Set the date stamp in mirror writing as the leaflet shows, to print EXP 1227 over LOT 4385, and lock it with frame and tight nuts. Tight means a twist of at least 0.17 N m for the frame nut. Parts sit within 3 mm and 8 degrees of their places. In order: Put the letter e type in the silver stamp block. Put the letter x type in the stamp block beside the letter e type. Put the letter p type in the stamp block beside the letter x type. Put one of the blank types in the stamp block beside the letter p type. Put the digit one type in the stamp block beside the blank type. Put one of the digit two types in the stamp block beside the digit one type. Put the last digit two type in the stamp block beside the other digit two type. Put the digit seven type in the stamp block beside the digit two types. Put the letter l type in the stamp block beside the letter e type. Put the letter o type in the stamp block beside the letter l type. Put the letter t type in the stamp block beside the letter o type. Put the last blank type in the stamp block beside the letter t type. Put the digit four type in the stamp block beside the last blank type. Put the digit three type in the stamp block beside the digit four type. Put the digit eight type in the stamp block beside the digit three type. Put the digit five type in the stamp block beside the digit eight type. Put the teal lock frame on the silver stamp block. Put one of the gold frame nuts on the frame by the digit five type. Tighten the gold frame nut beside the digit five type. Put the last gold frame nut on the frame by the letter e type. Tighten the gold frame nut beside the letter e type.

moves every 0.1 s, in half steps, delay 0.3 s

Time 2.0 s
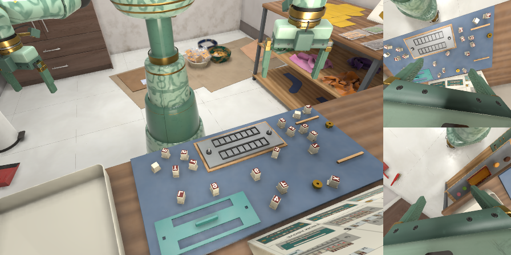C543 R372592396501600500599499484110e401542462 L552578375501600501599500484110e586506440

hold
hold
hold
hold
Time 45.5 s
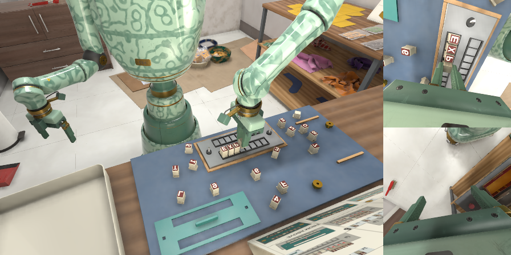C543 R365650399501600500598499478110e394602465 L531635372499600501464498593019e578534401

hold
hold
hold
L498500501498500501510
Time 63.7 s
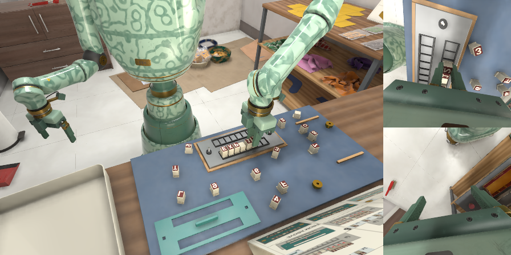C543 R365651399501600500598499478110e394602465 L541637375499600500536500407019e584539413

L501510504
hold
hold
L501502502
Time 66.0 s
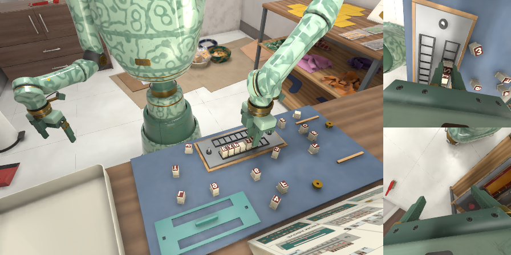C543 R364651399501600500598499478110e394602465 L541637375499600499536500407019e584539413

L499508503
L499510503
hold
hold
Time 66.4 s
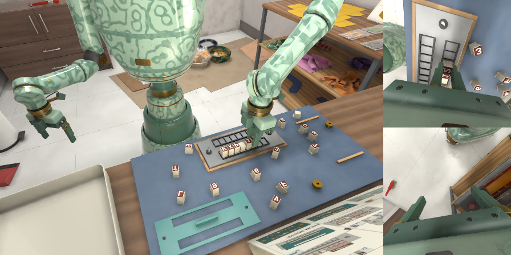C543 R365650399501600500598499478110e394602465 L540637375500600500536500407019e584539413

hold
L503502501
L504496501
L504498501
L504504501
L504508501
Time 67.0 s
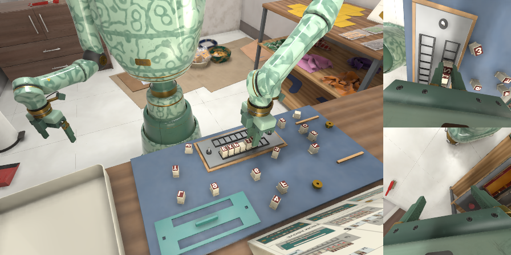C543 R365651400501600500598499478110e394602465 L540637375499600500536500407019e584539413

L504510501
hold
hold
L503502501
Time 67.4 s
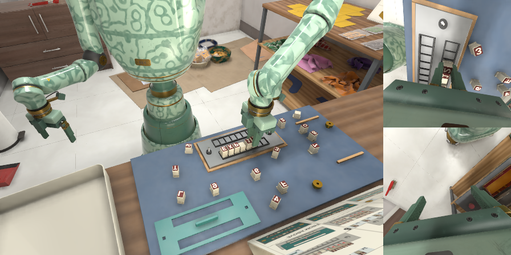C543 R364650400501600500598499478110e394602465 L541637375499600500536500407019e584539413

L503494501
L503490501
L501490502
L500494500
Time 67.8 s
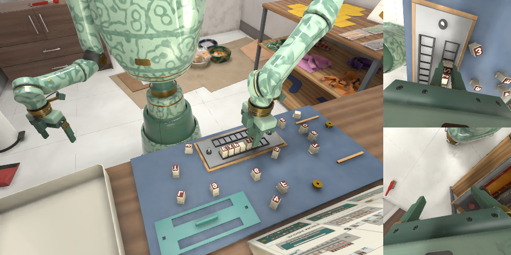C543 R364651399501600500598499478110e394602465 L541637375499600500536500407019e584539413

hold
hold
hold
hold
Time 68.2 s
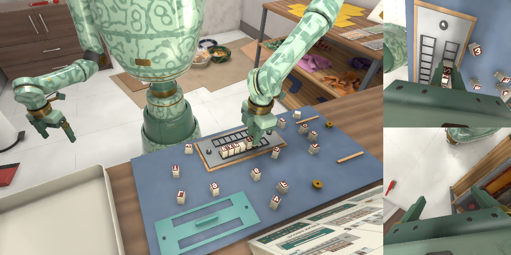C543 R365650399501600500598499478110e394602465 L541636376500600500536500407019e584538414

L501502502
L501506502
L500510500
L500510500
L501508502
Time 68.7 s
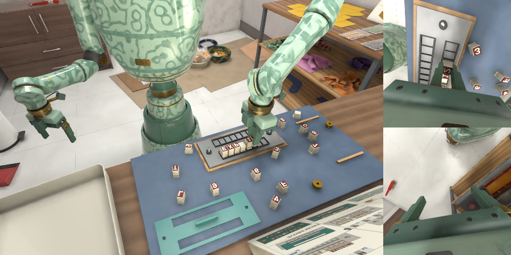C543 R365650399501600500598499478110e394602465 L541636375499600500536500407019e584538414

L500500500
hold
hold
hold
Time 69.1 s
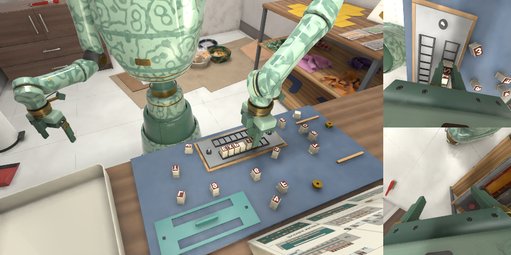C543 R365650400501600500598499478110e394602465 L541637375499600500536500407019e584539413

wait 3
L501498502
hold
L503502501
L503504501
L503506501
L501508502
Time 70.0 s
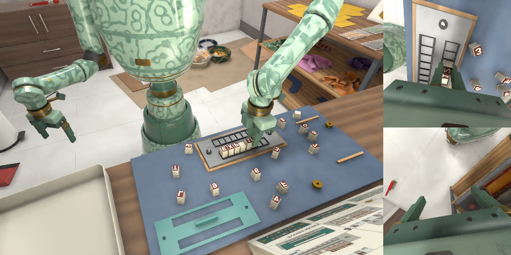C543 R365651399501600500598499478110e394602465 L541637375499600500536500407019e584539413

L500500500
L501500502
hold
hold
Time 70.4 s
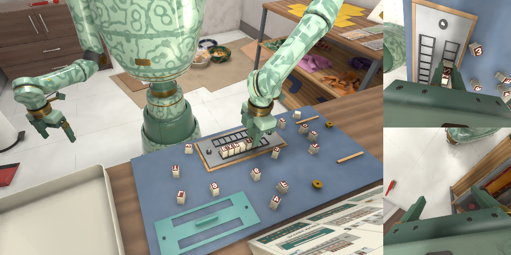C543 R364651400501600500598499478110e394602465 L541637375499600500536500407019e584539413

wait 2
L501500502502500499508
hold
L500502500
L500504500
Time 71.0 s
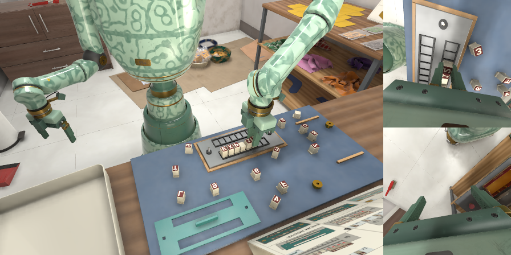C543 R365651399501600500598499478110e394602465 L541637375499600500536500407019e584539413

L500506500
L501508502
L501508502
L501510502500500500508
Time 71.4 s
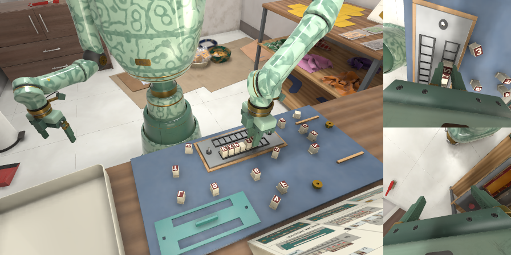C543 R365650399501600500598499478110e394602465 L541637376499600501536501407019e584539413

hold
L498508501
hold
hold
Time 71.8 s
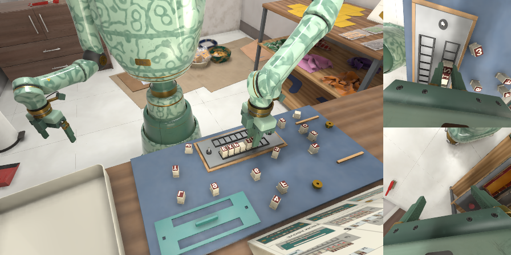C543 R365651399501600500598499478110e394602465 L541638376499600500536501407020e583539413

hold
hold
L500500500
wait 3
L500500500500500500510
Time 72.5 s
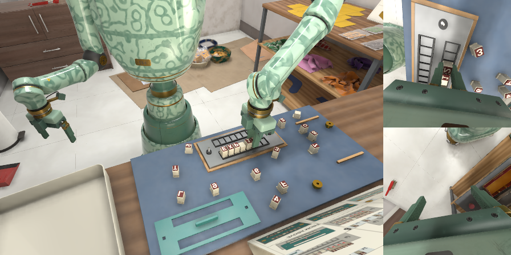C543 R365651399501600500598499478110e394602465 L541638375499600501536501407020e583540413

L500500500500500500509
hold
hold
L500496500
L500486500
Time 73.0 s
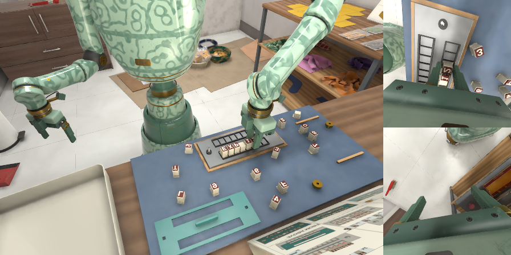C543 R365650399501600500598499478110e394602465 L541638375499600501536501407028e583540413

L499476503
L499466503
L503464503
L514472510
L529484524500502500503
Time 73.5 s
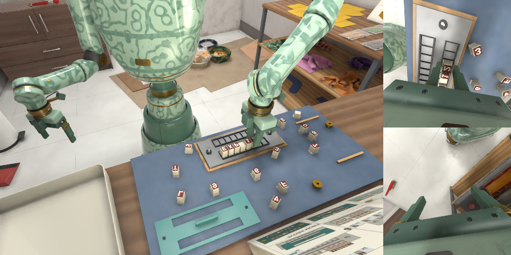C543 R365650399501600500598499478110e394602465 L541636376499600501536501407028e584538414

L555490542500504500500
L574494559500504500500
L580498565500504500500
L581504567
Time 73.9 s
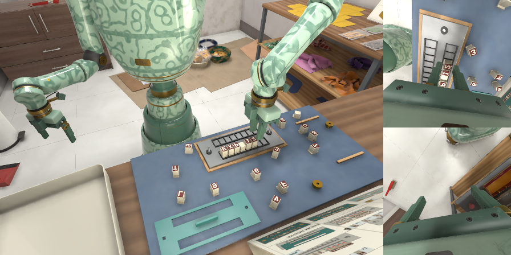C543 R365651399501600500598499478110e394602465 L544630378500600500535500406032e586534418

L579510563500504500500
L570514556500504500503
L550514540
L529512524
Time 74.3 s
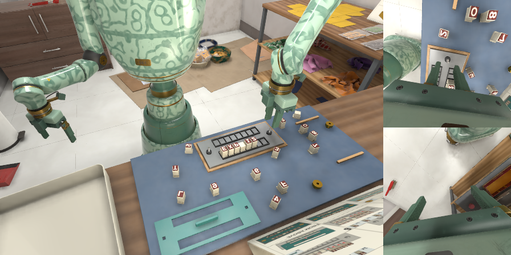C543 R365650399501600500598499478110e394602465 L560630391500600500533500405031e591523430

L512506511
L503502503
hold
hold
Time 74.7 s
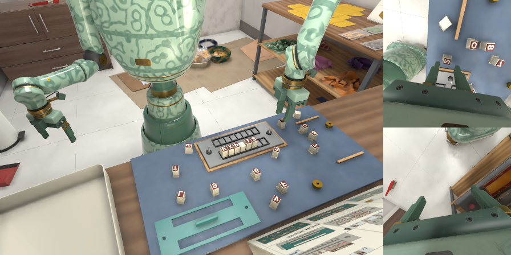C543 R365650399501600500598499478110e394602465 L571633400499600500531500405034e591519435

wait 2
L500516500500502500500
L503532501
L503538501
L500532500
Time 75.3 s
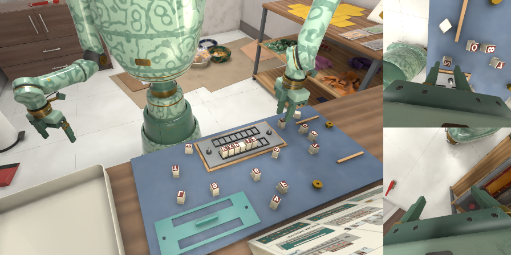C543 R365650399501600500598499478110e394602465 L571633400500600500531500405034e591519435

L498522501
L500510500500500500477
hold
hold
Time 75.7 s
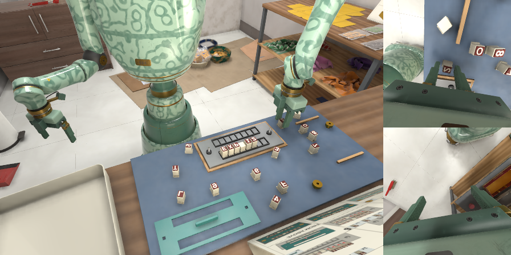C543 R365650399501600500598499478110e394602465 L571641400499600500530500405034e591523432

hold
L500496500
L500486500
L500474500
L500458500
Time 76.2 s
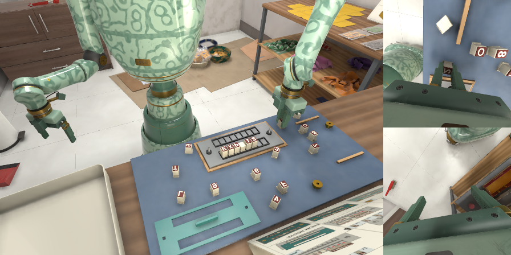C543 R365650399501600500598499478110e394602465 L572641400499600500530500405019e591524431

L497450499
L486456490
L471468476500498500500
L445476452500496500500
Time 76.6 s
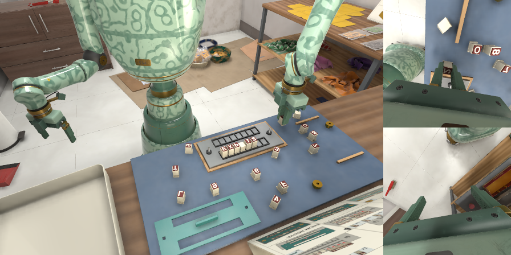C543 R365651399501600500598499478110e394602465 L572636400500600500530500405019e591521434

L422480430500496500500
L411488421500496500500
L412496425500494500500
L433506441
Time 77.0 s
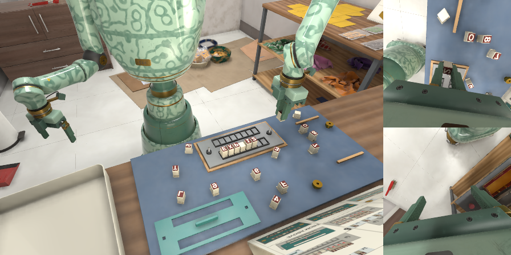C543 R365650399501600500598499478110e394602465 L565628395500600500532500405019e591519434

L458512464
L480510484
hold
hold
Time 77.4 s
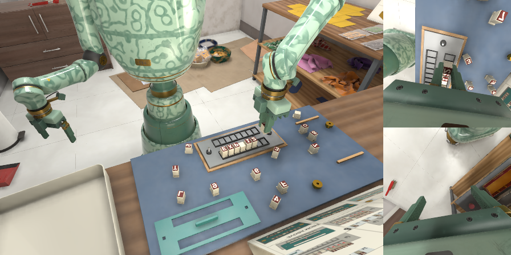C543 R365651399501600500598499478110e394602465 L548628380500600501535501406019e588531422

hold
L500500500500498500500
hold
L500508500
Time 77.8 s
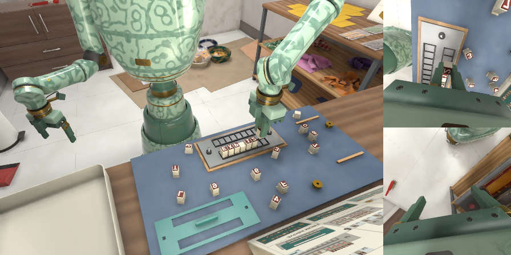C543 R365650399501600500598499478110e394602465 L546629377500600500535500406019e587533419

L498518501
L498528501
L500534500
L500530500
